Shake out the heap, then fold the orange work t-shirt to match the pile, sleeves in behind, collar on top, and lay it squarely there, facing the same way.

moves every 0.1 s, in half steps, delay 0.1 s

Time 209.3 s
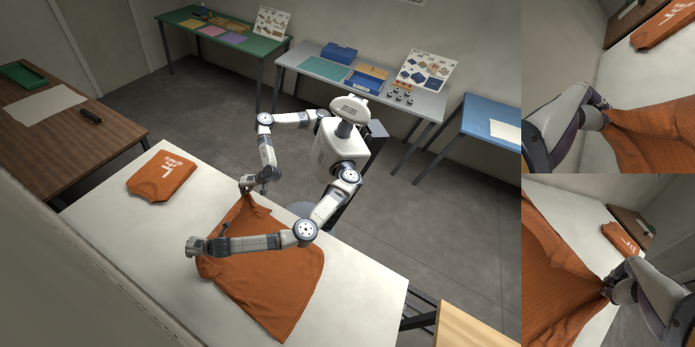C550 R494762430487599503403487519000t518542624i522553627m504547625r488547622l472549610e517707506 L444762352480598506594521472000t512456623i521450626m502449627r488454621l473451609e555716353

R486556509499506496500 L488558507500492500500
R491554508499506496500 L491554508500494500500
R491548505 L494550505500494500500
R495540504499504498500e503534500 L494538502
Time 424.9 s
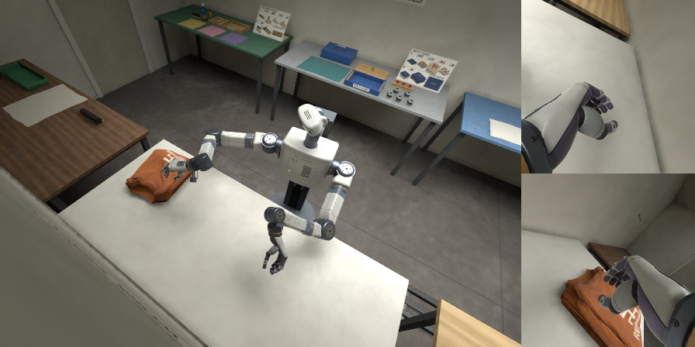C550 R399749444456590503410456504028t515525624i521568625m504568625r487569622l472570609e445746520 L525753330446547431416463540024t515473624i521434625m504433625r488433622l472431609e595768383

R513468551499490486500
R511472551499490486500
R510472553501490486500
R509476550500492488500
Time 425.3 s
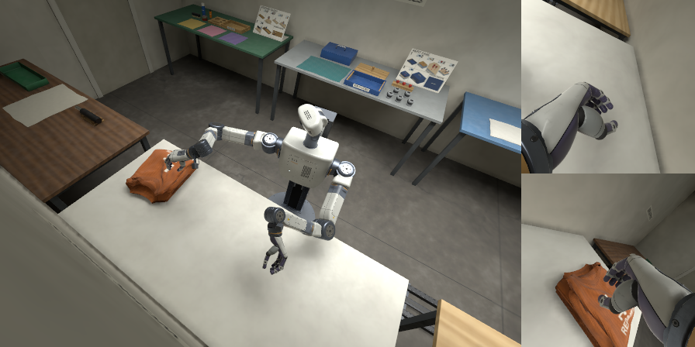C550 R401743454466594500406466498028t515525624i521568625m504568625r487569622l472570609e447742530 L525753330446547431416463540024t515473624i521434625m504433625r488433622l472431609e595768383

R507478548498494487500
R506482546498494489500
R503486539500494492500
R501492525
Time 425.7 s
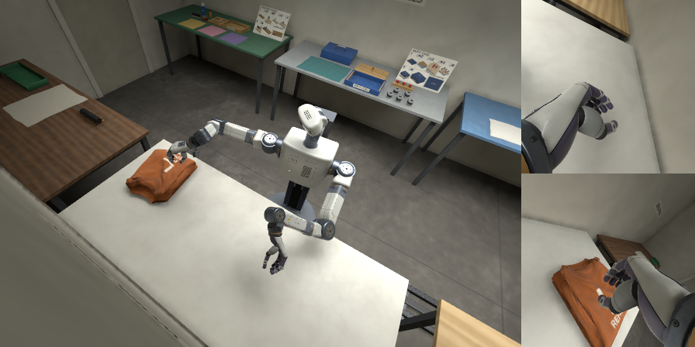C550 R403739463474596498404473493028t515525624i521568625m504568625r487569622l472570609e450739539 L525753330446547431416463540024t515473624i521434625m504433625r488433622l472431609e595768383

R500496510500498498500
R500500502500500498500
hold
hold
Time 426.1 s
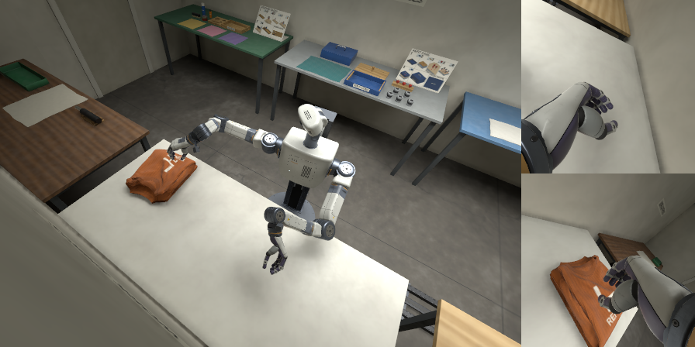C550 R403738466476597498403476491028t515525624i521568625m504568625r487569622l472570609e452738542 L525753330446547431416463540024t515473624i521434625m504433625r488433622l472431609e595768383

Rt504502500i500504501m500501501
Rt528515497i502524500m500514504r500505501l500501500
Rt547534485i503547492m500539503r498526502l497509500
Rt545551469i505560478m500568487r497546496l493526495
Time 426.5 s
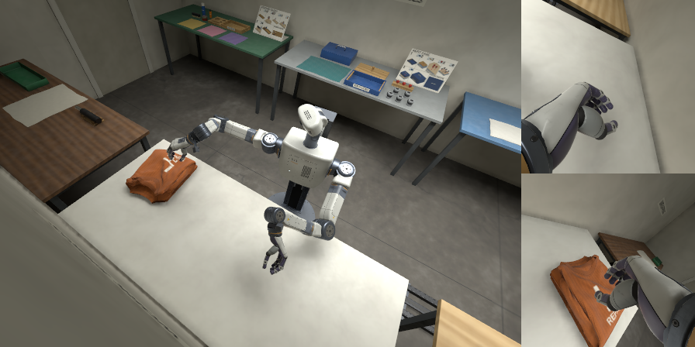C550 R403738466476597498403476491033t534533624i522584626m504578628r487573623l472571609e451738542 L525753330446547431416463540024t515473624i521434625m504433625r488433622l472431609e595768383

Rt519558458i504545476m500564476r496557483l490541485
Rt492548463i502524482m501537479r497547476l492536481
Rt487525481i501510491l496521485
Rt489509495i501505494m500507493r500510490l499509492
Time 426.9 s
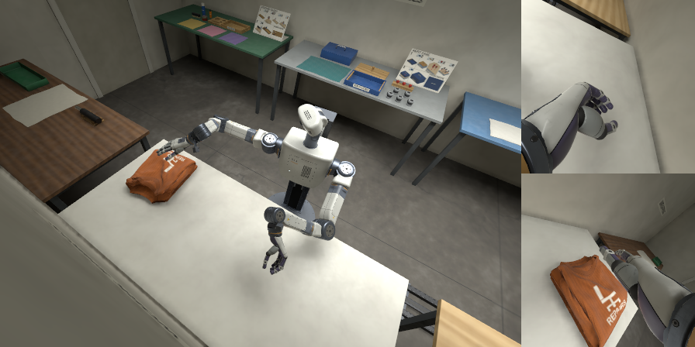C550 R403738466476597498403476491029t564599576i526639601m504648608r483639605l461615593e451738542 L525753330446547431416463540024t515473624i521434625m504433625r488433622l472431609e595768383

Rt495503499r500503496l499506494
R498504502500498500500i500500499r500502497
R491510506500496500500t500500499i500499500
R484514511500494500500t501499500i500499500
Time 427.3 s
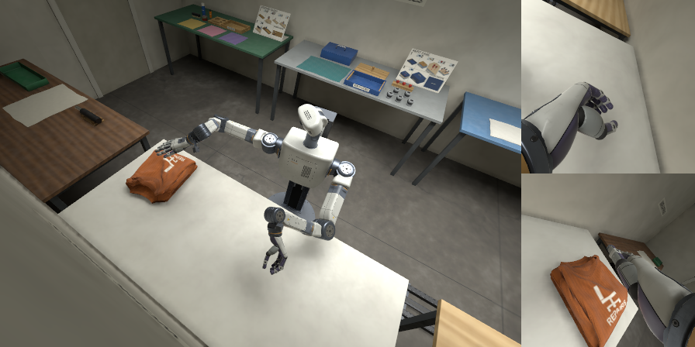C550 R403738466476597497403476490028t556604574i527640601m504653602r482644598l460622586e452738542 L525753330446547431416463540024t515473624i521434625m504433625r488433622l472431609e595768383

R477518514500492502500t499500500i500504495
R475520516500490502500i500505494
R475524516500488502500
R473524515498488502500
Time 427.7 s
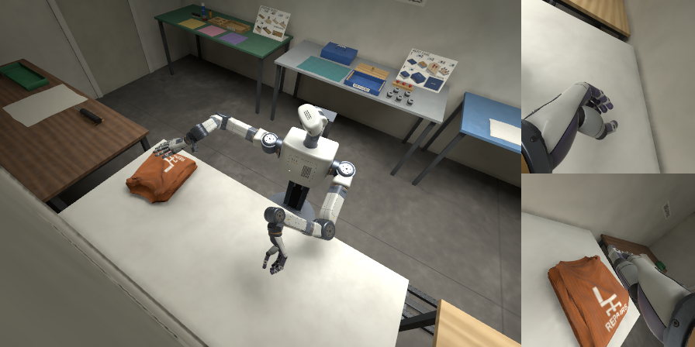C550 R399742469475597496404475485028t556604574i526640601m504653602r482645597l460623586e454736547 L525753330446547431416463540024t515473624i521434625m504433625r488433622l472431609e595768383

R473526515498488502500
R471526515500488502500
R469530514500486502500
R467532514500486502500
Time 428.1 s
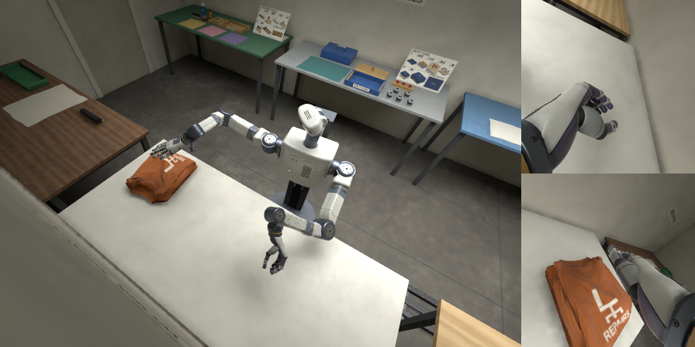C550 R393747471475597494406474477028t555604574i526640601m504653602r482645597l460623586e458734553 L525753330446547431416463540024t515473624i521434625m504433625r488433622l472431609e595768383

R464532516498486502500
R465532514498484502500
R463534511500484502500
R464536509500484502500
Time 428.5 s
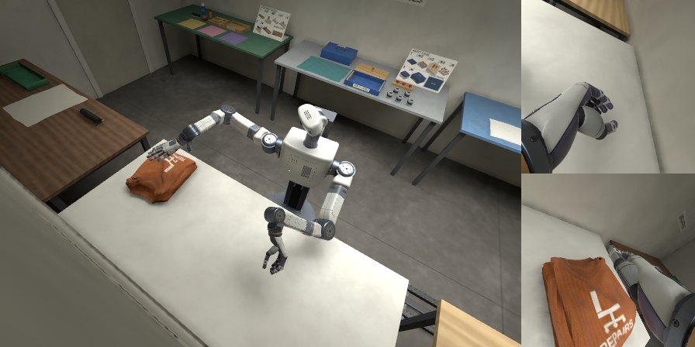C550 R386754474475596490409473467028t555604574i526640601m504653602r482645597l460623586e461732557 L525753330446547431416463540024t515473624i521434625m504433625r488433622l472431609e595768383

R464538509500484502500
R464538509498484502500
R464538509500484502500
R464538507500484502500
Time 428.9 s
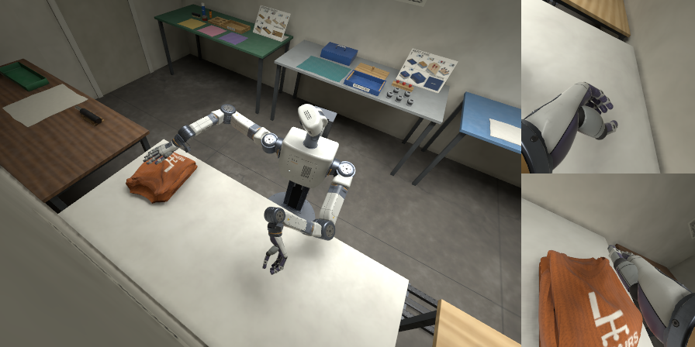C550 R379761476475596487414472458028t555604574i526641601m504653602r482645597l460623586e462732558 L525753330446547431416463540024t515473624i521434625m504433625r488433622l472431609e595768383

R464540506500482502500
R464540506498482502500
R464540506498482502500
R465540504500480502500
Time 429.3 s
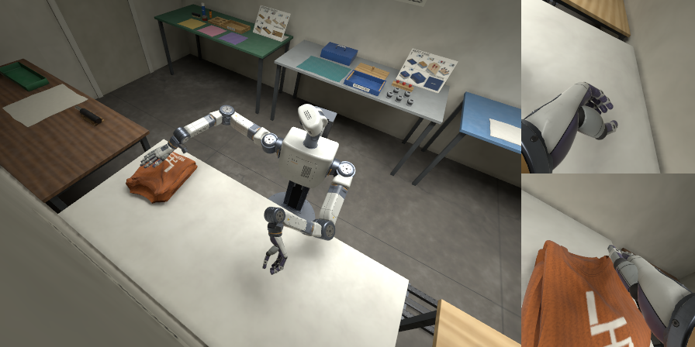C550 R372769476476596484420471448028t555604574i526641601m504653602r482645597l460623586e461732557 L525753330446547431416463540024t515473624i521434625m504433625r488433622l472431609e595768383

R463542501500476500500
R462542499500472500500
R462542497500472500500
R467536490500474502500
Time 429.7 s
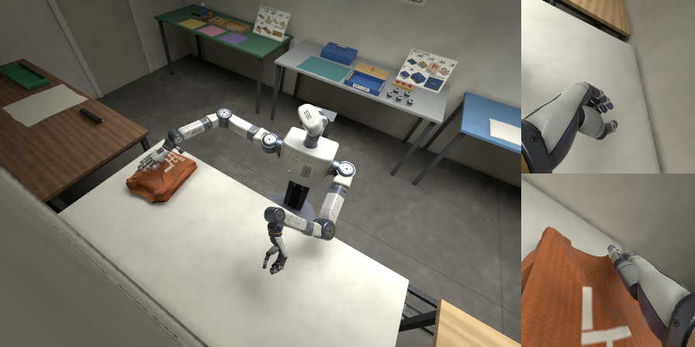C550 R365777476479596480429471435028t555604574i526641601m504653602r482645597l460623586e457735552 L525753330446547431416463540024t515473624i521434625m504433625r488433622l472431609e595768383

R473532483500482502500
R476526475500488502500i500499500
R477524469i501503496
R476522465
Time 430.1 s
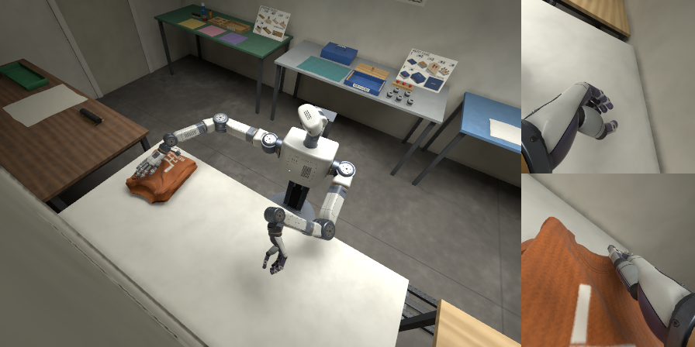C550 R360783473481596478438471428027t555604574i526639603m504653602r482645597l460623586e453739545 L525753330446547431416463540024t515473624i521434625m504433625r488433622l472431609e595768383

R476522465498500502500
R478520467497500504500
R479518470495502505500i500503496
R482518474495500505500i500499500
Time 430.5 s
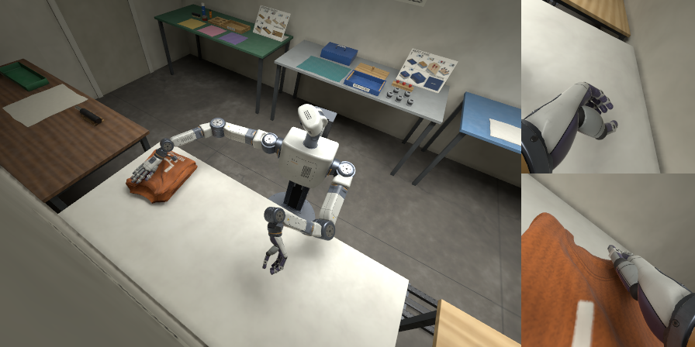C550 R355787466480595476438469428028t555604574i527641601m504653602r482645597l460623586e449742537 L524753330446547431416463540024t515473624i521434625m504433625r488433622l472431609e595768383

R484518479493500505500i500503496
R489520484495500505500
R494522491
R499520496
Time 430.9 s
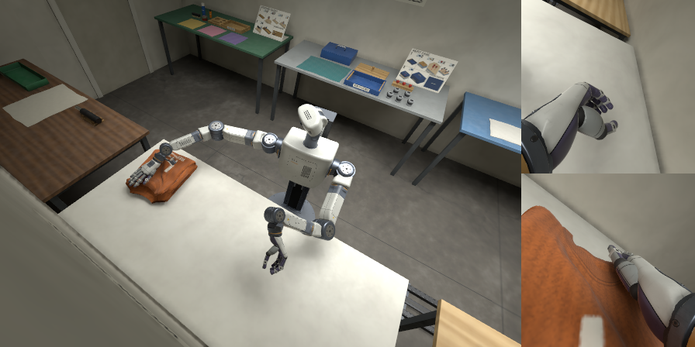C550 R353790462477593473439464429028t555604574i526640601m504653602r482645597l460623586e448745532 L524753330446547431416463540024t515473624i521434625m504433625r488433622l472431609e595768383

R498510498
Ri500499500
Ri500503496
hold
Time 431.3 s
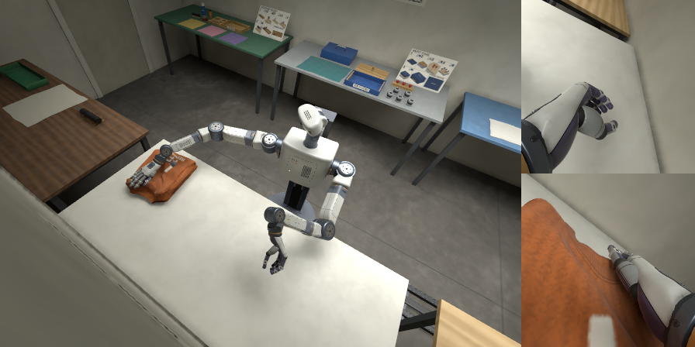C550 R352792461477593473439464429027t555604574i526639602m504653602r482645597l460623586e448745531 L525753330446547431416463540024t515473624i521434625m504433625r488433622l472431609e595768383

R502498500
R500484500
R500470500i500499500
R500458502i501503496
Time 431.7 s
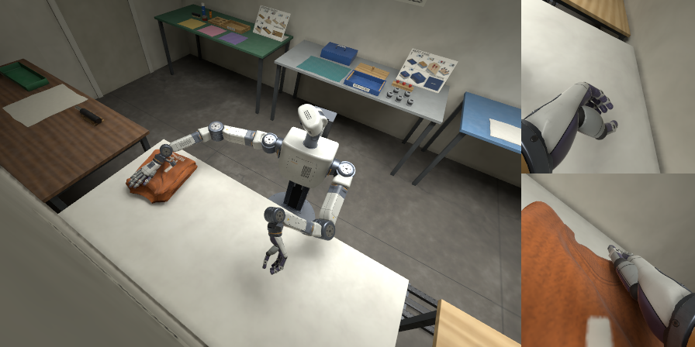C550 R352791461477593473439464429028t555604574i526641600m504653602r482645597l460623586e448745532 L524753330446547431416463540024t515473624i521434625m504433625r488433622l472431609e595768383

R501456504500502500500
R506454511500512500500
R511454518498522502500i500503496
R518454536497528504500
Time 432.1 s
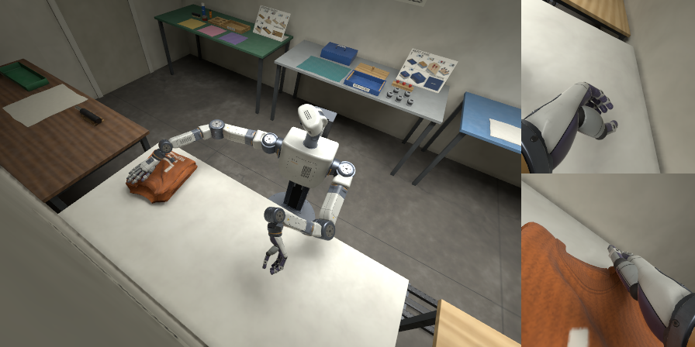C550 R353782463475593474436464432028t555604574i527641600m504653602r482645597l460623586e448743534 L524753330446547431416463540024t515473624i521434625m504433625r488433622l472431609e595768383

R525456551497530506500i500499500
R529464562495530505500i500503496
R530472569495532503500e540480571
R528482568496534501500e538488560
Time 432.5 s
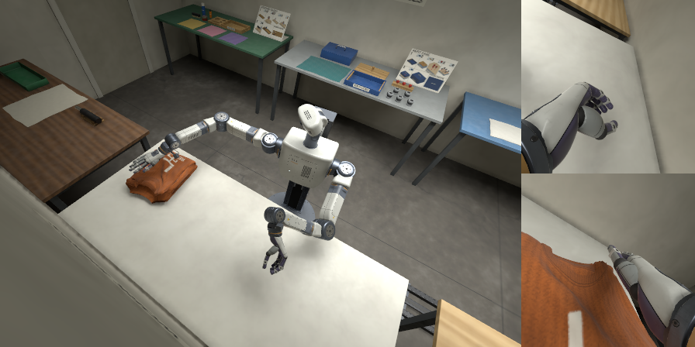C550 R357774473467592477425460447028t555604574i526640602m504653602r482645597l460623586e454738547 L525753330446547431416463540024t515473624i521434625m504433625r488433622l472431609e595768383

R524492566498536502500
R521500561498534502500
R519502561498534502500i500499500
R517502562498534502500i501503496
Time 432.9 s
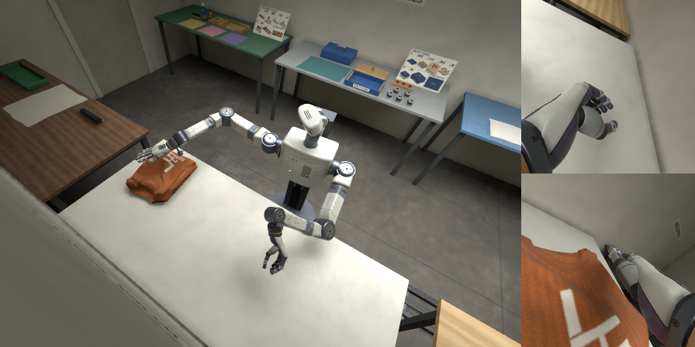C550 R361773486462591484416458466028t555604574i526641600m504653602r482645597l460623586e461736557 L525753330446547431416463540024t515473624i521434625m504433625r488433622l472431609e595768383

R515502560498532502500
R512506555498530502500
R511508551498526502500i500503496
R508508546498524502500i500499500
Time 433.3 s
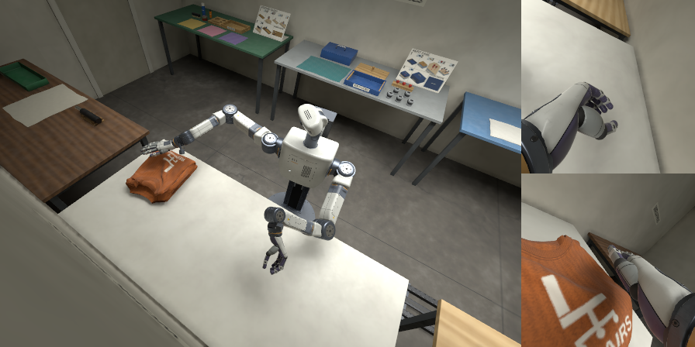C550 R364773497458590491411457486028t555604574i527641600m504653602r482645597l460623586e466735563 L525753330446547431416463540024t515473624i521434625m504433625r488433622l472431609e595768383

R507506538498520500500i500503496
R503504525
R502502509500504500500
hold
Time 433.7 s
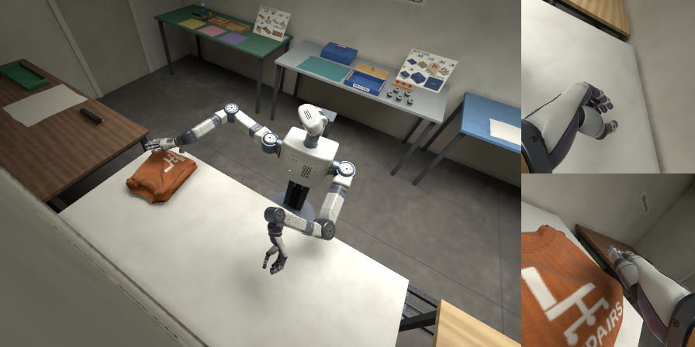C550 R365774504457590494410456496028t555604574i526641601m504653602r482645597l460623586e468735566 L525753330446547431416463540024t515473624i521434625m504433625r488433622l472431609e595768383

Ri500499500
Ri500503497
R500504500
R500512502
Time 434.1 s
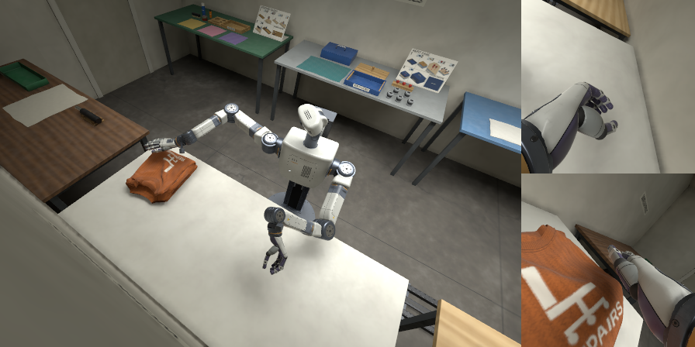C550 R365774504456590494410456496028t555604574i526641601m504653602r482645597l460623586e468735566 L525753330446547431416463540024t515473624i521434625m504433625r488433622l472431609e595768383

R500522502i500500499
R500528502i500500499
R502530502i501500500
R502532502i501503496
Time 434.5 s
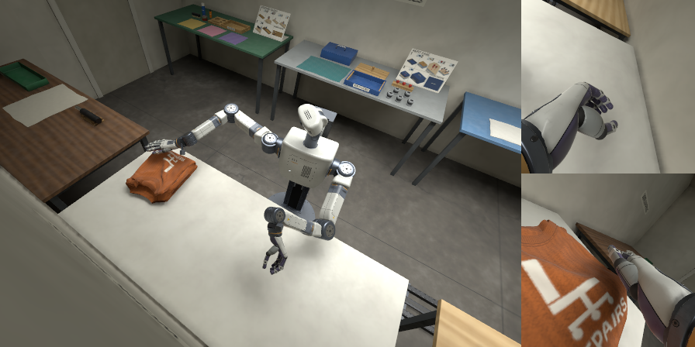C550 R365779504456590494410456496028t555604574i526640601m504653602r482645597l460623586e468735565 L525753330446547431416463540024t515473624i521434625m504433625r488433622l472431609e595768383

R502534502
R502538502i500500499
R502538502i500499500
R502536502i500503496
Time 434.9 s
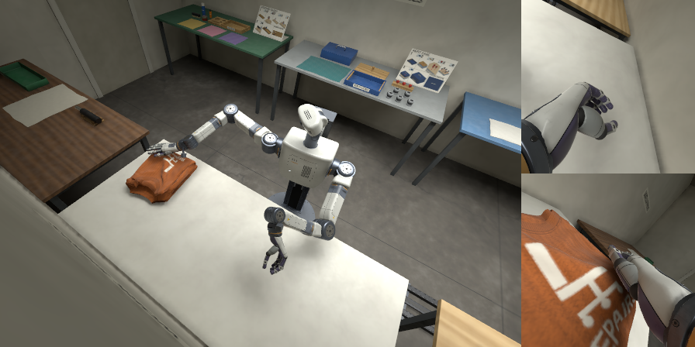C550 R365785505456590494410456496027t555604574i527639602m504653602r482645597l460623586e468736565 L525753330446547431416463540024t515473624i521434625m504433625r488433622l472431609e595768383

R501534504i500505494
R501532504
R502530502
R502526502
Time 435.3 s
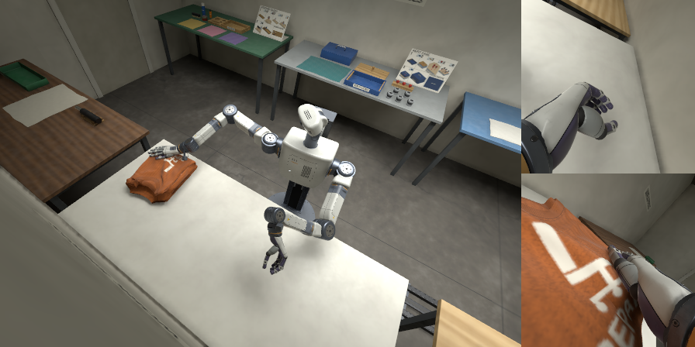C550 R366792506456590494410456496028t555604574i526641601m504653602r482645597l460623586e467736565 L525753330446547431416463540024t515473624i521434625m504433625r488433622l472431609e595768383

R502518502i500499500
Ri501503496
Rt500500501
Ri501505493
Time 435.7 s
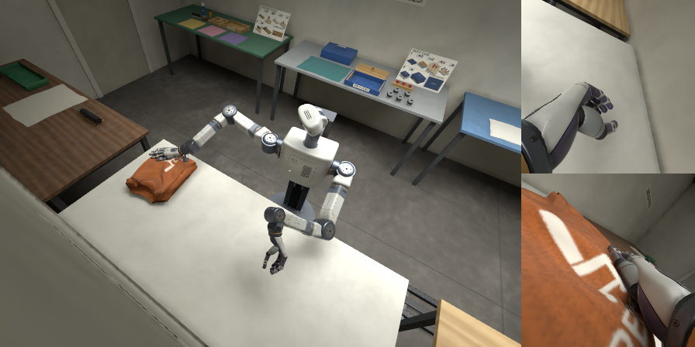C550 R366795506456590494410456496028t555604574i527640601m504653602r482645597l460623585e467737564 L525753330446547431416463540024t515473624i521434625m504433625r488433622l472431609e595768383

Ri500504494
Ri499500500
Rt501500500i500499500
hold
R500490502i501504495
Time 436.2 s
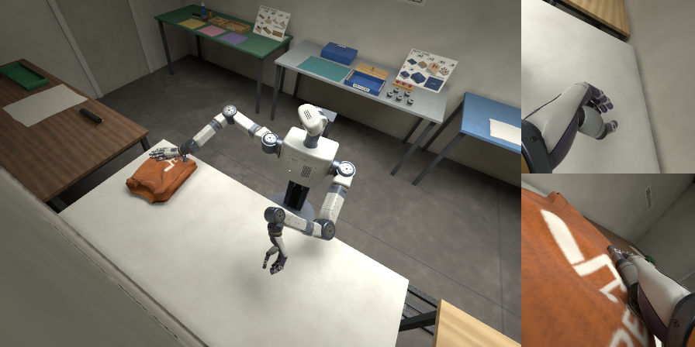C550 R366795506456590494410456496028t556604575i526640601m504653602r482645597l460623585e467737564 L525753330446547431416463540024t515473624i521434625m504433625r488433622l472431609e595768383

R500474502t497501500i501505493
R500460500t498501500i500505493e510500510
R500452500i500503496
R500448498t501500500i500499500
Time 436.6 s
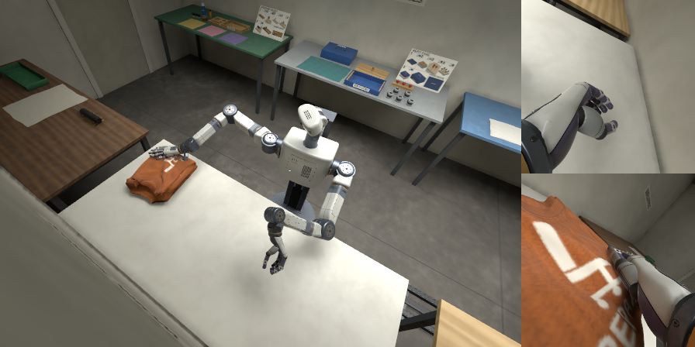C550 R366791506456590495410456496028t555604575i527642600m504653602r482645597l460623585e467736565 L525753330446547431416463540024t515473624i521434625m504433625r488433622l472431609e595768383

R500446498t501499500
R500446498500500498500t499500500i500499500
R500444498501500496500t497501500i500505494
R503444494501498496500t494502500
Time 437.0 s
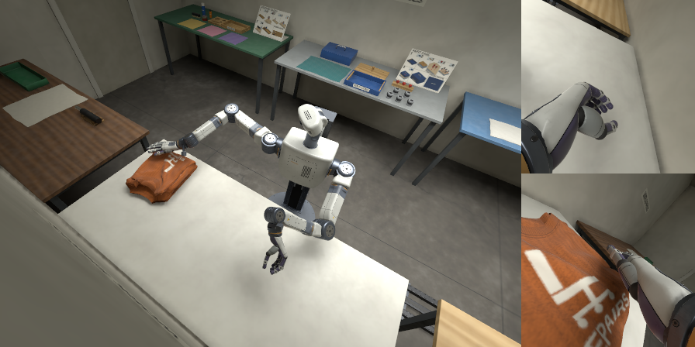C550 R366780506457590494410456496028t557603575i526638603m504653602r482645597l460623585e469735566 L525753330446547431416463540024t515473624i521434625m504433625r488433622l472431609e595768383

R506444491501498494500t498501500
R511444486501498494500t503499500
R516442481501498494500i500499500
R521442475501498494500
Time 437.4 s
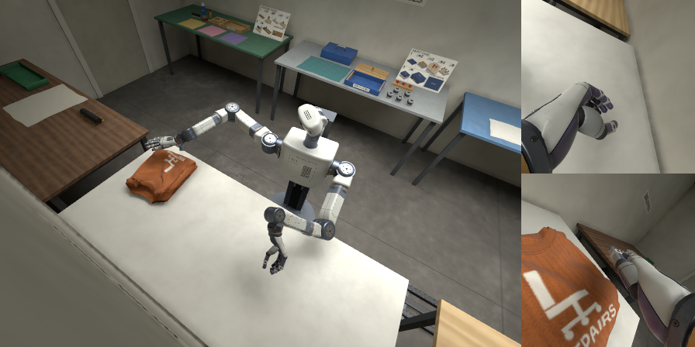C550 R367770504460591495409460495028t554605575i526641600m504653602r482645597l460623585e469733566 L525753330446547430416463540024t515473624i521434625m504433625r488433622l472431609e595768383

R526442472503498493500i501503496
R531444467503496493500
R536446462501496494500
R540448459501498494500e486508487
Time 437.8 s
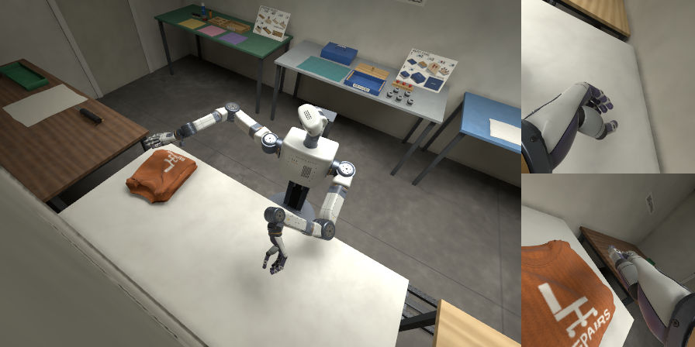C550 R372758499464593496407464493028t556604575i526640601m504653602r482645597l460623585e468733565 L525753330446547430416463540024t515473624i521434625m504433625r488433622l472431609e595768383

R545450456501498494500e479510480
R548454452501498492500i500499500
R548458450501498492500i500503496
R550462448501498494500
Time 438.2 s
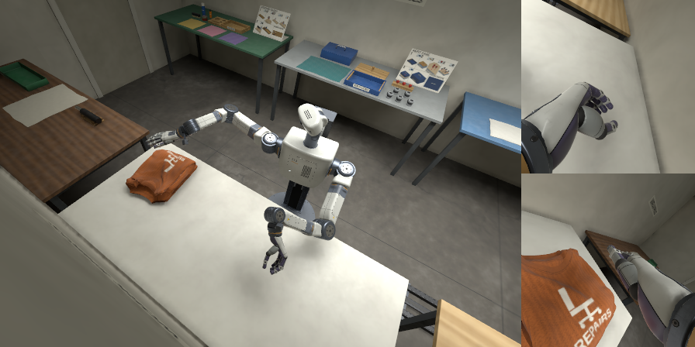C550 R381748491468595496406468491028t556604575i527640602m504653602r482645597l460623585e465734562 L525752330446547430416463540024t515473624i521434625m504433625r488433622l472431609e595767383

R550462448501498494500
R553466447501498494500
R552470449501498494500
R550476450501498494500i500499500
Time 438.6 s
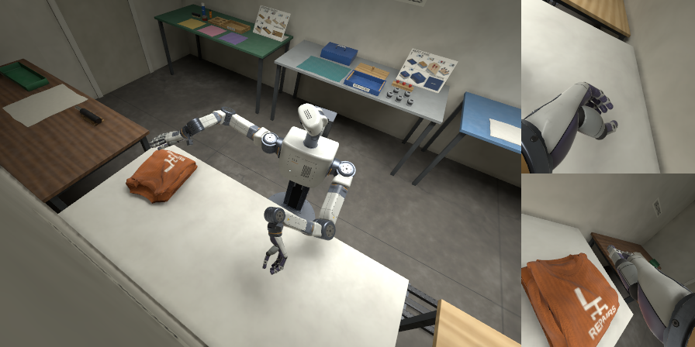C550 R391741481472596496405471490028t556604575i526641601m504653602r482645597l460623585e460735556 L525753330446547430416463540024t515473624i521434625m504433625r488433622l472431609e595767383

R545478454501498494500i500503496
R543482457501498494500
R538484460
R528490473502498498500
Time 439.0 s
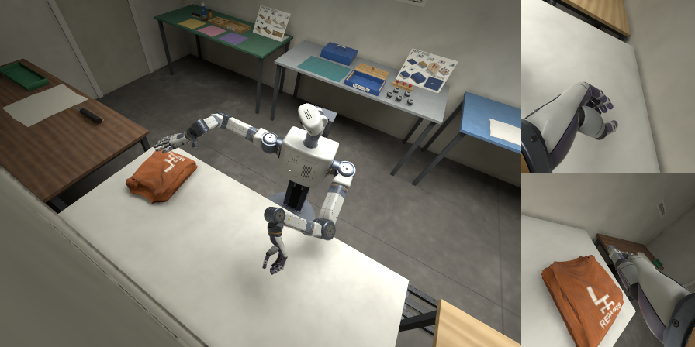C550 R401737472475597496404475489028t556604575i526640601m504653602r482645597l460623585e455736548 L525753330446547430416463540024t515473624i521434625m504433625r488433622l472431609e595767383

hold
Ri500499500
Ri501503496
hold
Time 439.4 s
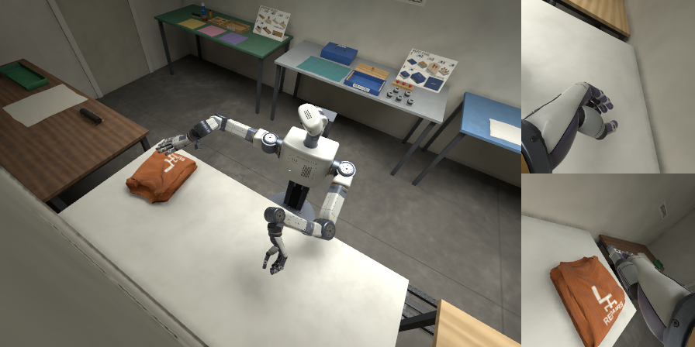C550 R404736469476597497404475488028t556604575i526640601m504653602r482645597l460623585e453737544 L525753330446547431416463540024t515473624i521434625m504433625r488433622l472431609e595767383

R502500498 Lt500509500i500491500m500491500r500491500l500491500
R513500494500498500500 Lt500521500i500479500m500480500r500481500l499480500
R524498490500496500500i500499500 Lt500531500i500469500m500473501r500472500l498473496
R533498488500494500500i500503497 Lt501528499i500471499m500471500r500474501l500477494
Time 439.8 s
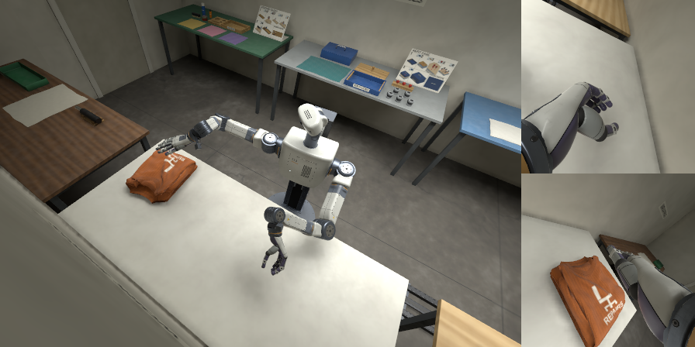C550 R405736468476597497404476487028t556604575i527641600m504653602r482645597l460623585e453737544 L525753330446547431416463540043t515482624i521424626m504423625r488423622l472420610e595767383

R537498487500494500500 Lt500520498m500480499r500480499l501485494
R541498485500492500500 Li500493498m500490499
R544496484500492500500i500500499
R548496483500492502500i500500499
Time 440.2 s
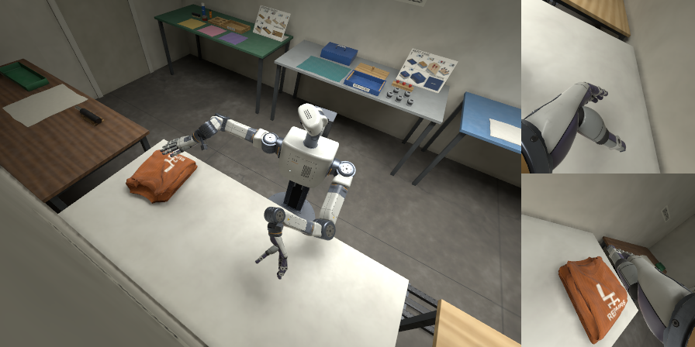C550 R412735466476597496405475483029t556604575i527643598m504653602r482645597l460623585e453737544 L525753330446547431416463540096t515512623i521395625m504395625r488395622l472397603e595767383

R550498481498492502500i500500499 Lr500499500
R552498481500490500500i500503496
R552498481500490500500
R553496479500490500500
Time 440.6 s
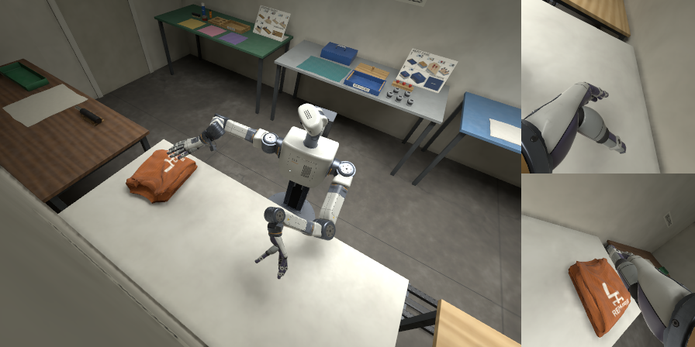C550 R422735462475597494406474478028t556604575i526640601m504653602r482645597l460623585e452737543 L525753330446547431416463540096t515513623i521398626m504394625r488393621l472397603e595767383

R555496480500490500500
R553496479500490500500
R550498481500490502500
R548498483500492500500
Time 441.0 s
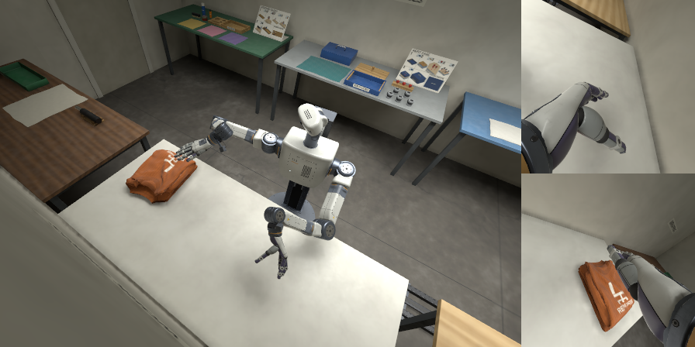C550 R432734459475596492408473472028t556604575i526640601m504653602r482645597l460623585e450737538 L525753330446547430416463540096t515513623i521398626m504394625r488393621l472397603e595767383

R546498484500492500500
R542498483500492500500
R539498485500492500500e494496477
R535498488500494500500e495488485 Le500500498
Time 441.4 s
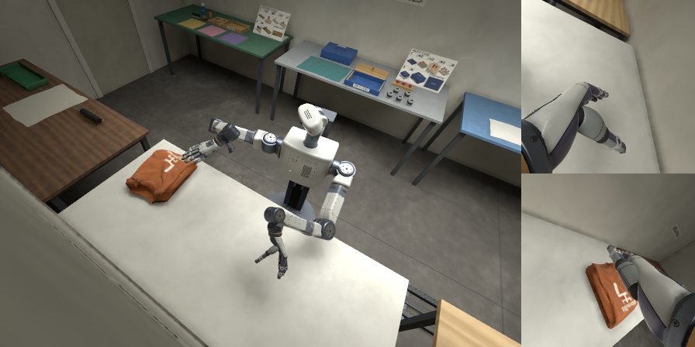C550 R441733455474596490410473467028t556604575i526640601m504653602r482645597l460623585e448738533 L525753330446547430416463540096t515513623i521398626m504394625r488393621l472397603e595767383

R526498491500496500500e500484492
R515498495
hold
hold
